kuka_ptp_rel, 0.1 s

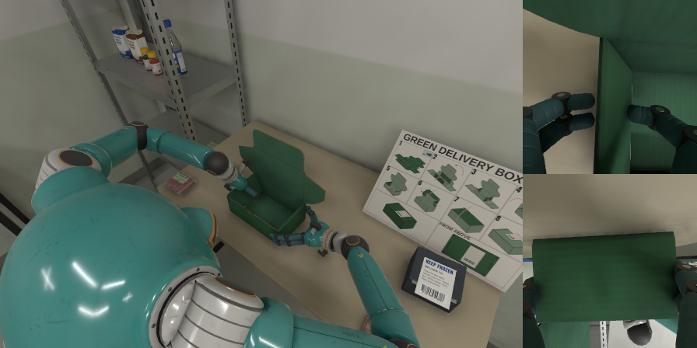R joints 40 57 -51 96 -44 42 -2, 421 -85 828, 6 94 -34, -100 6 0, 126, tips 0 -85 139, 12 71 147, -12 74 145. L joints 65 51 -69 119 -139 80 -10, 456 124 815, 42 -4 -91, -6 -100 2, 32, tips 0 26 129, 12 -23 130, -12 -23 130. Torso joints 469. Base. Camera -14 -390 1573, 53 49 -70, 63 -78 -7

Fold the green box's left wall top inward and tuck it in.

R: GRIP(125.2)
L: PTP_REL {A1 0.24, A2 -0.34, A3 -0.22, A4 -0.38, A5 -0.29, A6 0.82, A7 0.23}
L: GRIP(15.0)
L: SET_thumb({thumb_x 0.0, thumb_y -1.0, thumb_z -0.4})
L: SET_index({index_x 0.0, index_y 0.9, index_z -0.5})
L: SET_middle({middle_x 0.0, middle_y 1.4, middle_z -0.5})
